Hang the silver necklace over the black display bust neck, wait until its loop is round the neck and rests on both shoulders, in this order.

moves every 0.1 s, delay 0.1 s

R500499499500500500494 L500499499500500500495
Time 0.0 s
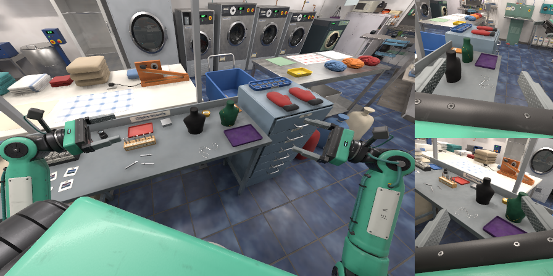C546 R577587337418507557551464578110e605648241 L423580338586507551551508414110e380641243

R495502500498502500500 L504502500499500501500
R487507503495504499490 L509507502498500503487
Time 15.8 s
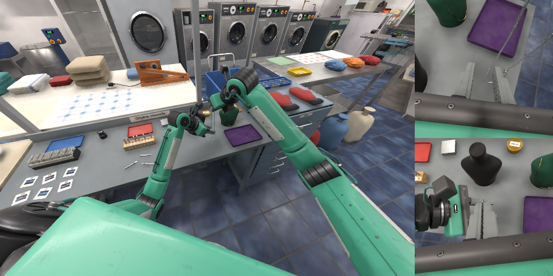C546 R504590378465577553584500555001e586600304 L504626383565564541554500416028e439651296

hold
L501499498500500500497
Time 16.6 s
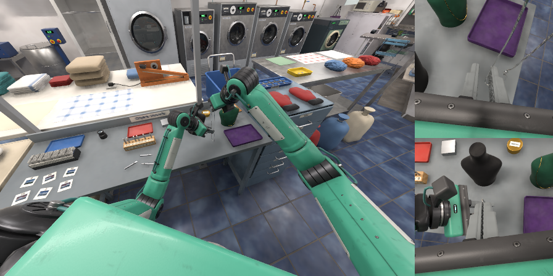C546 R504590378465577553584500555001e586600304 L504626383564564541554500416016e439651296

hold
L500499499500500500497
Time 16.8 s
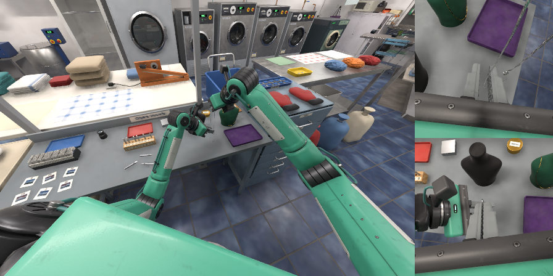C546 R504590378465577553584500555001e586600304 L504626383564564541554500416013e439651296

hold
L500499499500500500497
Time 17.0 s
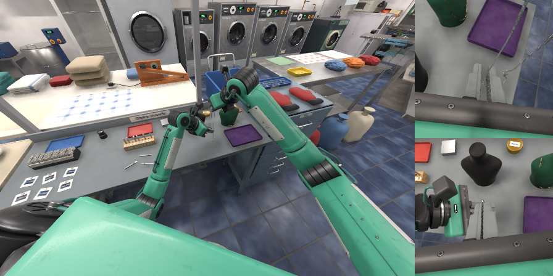C546 R504590378465577553584500555001e586600304 L504626383564564541554500416009e439651296

hold
L501499498500500500497
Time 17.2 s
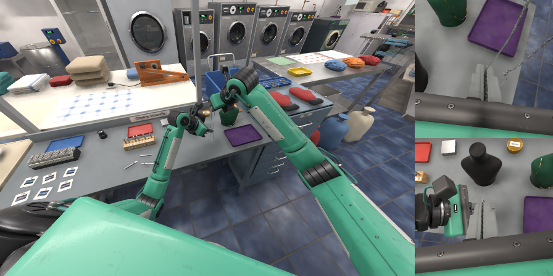C546 R504590378465577553584500555001e586600304 L504626383564565541554500416002e439651296

hold
hold
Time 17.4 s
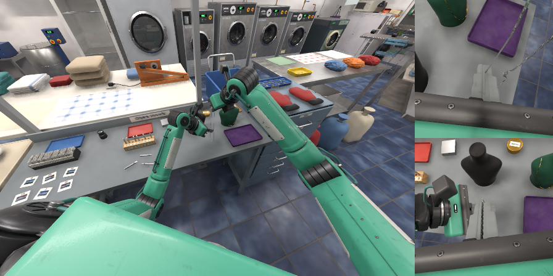C546 R504590378465577553584500555001e586600304 L504626383564565541554500416000e439651296

hold
hold
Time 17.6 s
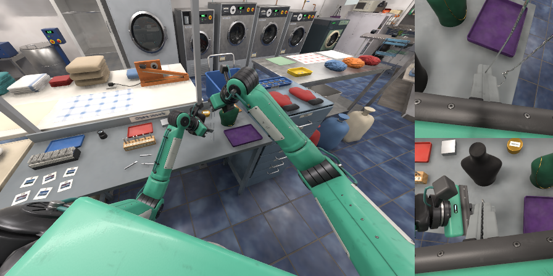C546 R504590378465577553584500555001e586600304 L504626383564565541554500416000e439651296

hold
hold
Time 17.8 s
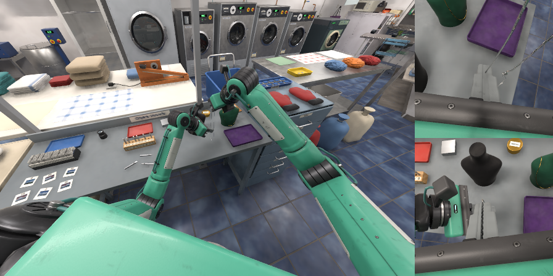C546 R504590378465577553584500555001e586600304 L504626383564565541554500416000e439651296

hold
hold
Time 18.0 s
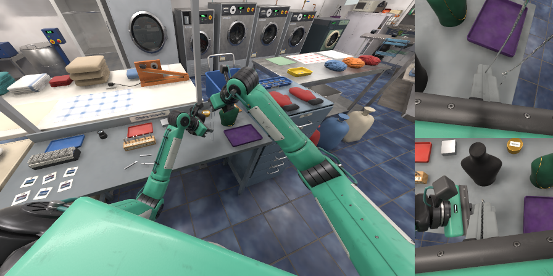C546 R504590378465577553584500555001e586600304 L504626383564565541554500416000e439651296

hold
hold
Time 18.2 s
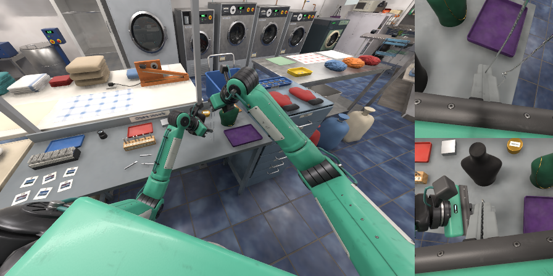C546 R504590378465577553584500555001e586600304 L504626383564565541554500416000e439651296

hold
hold
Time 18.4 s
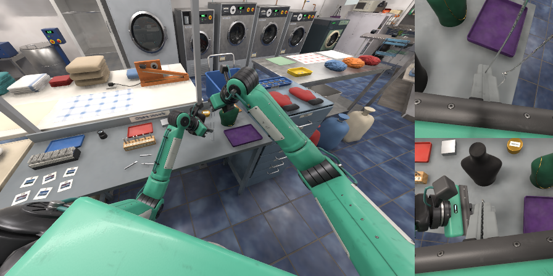C546 R504590378465577553584500555001e586600304 L504626383564565541554500416000e439651296

hold
hold
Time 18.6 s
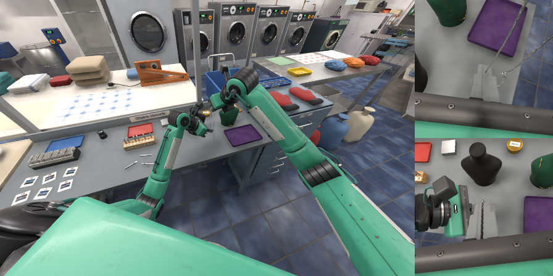C546 R504590378465577553584500555001e586600304 L504626383564565541554500416000e439651296

hold
hold
